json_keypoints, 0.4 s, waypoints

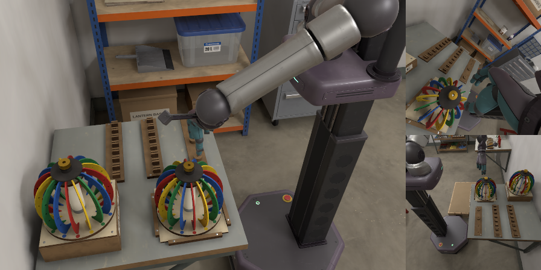R 457 189 285, 0 -1 -100, -1 -100 1, 51, tips 15 14 124, 24 79 125, 6 79 125, -10 40 64, -22 39 58. Base. Camera 593 923 991, -15 -72 -67, -98 19 1
{"arm": {"points": [457.3, 189.5, 405.0, 457.6, 223.9, 284.8, 457.1, 153.4, 285.3], "thumb": [14.8, 13.8, 124.5], "index": [23.5, 79.1, 125.1], "middle": [6.0, 79.4, 125.1], "ring": [-10.0, 40.1, 63.7], "little": [-21.8, 39.0, 57.9]}, "base": [0.0, 0.0, 0.000]}

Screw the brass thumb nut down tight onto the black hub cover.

{"arm": {"points": [435.8, 181.6, 425.3, 435.8, 215.6, 305.0, 435.3, 145.1, 305.6], "thumb": [14.9, 14.0, 124.6], "index": [23.5, 79.6, 125.0], "middle": [6.0, 80.0, 125.0], "ring": [-9.9, 40.1, 65.7], "little": [-21.2, 39.0, 59.0]}}
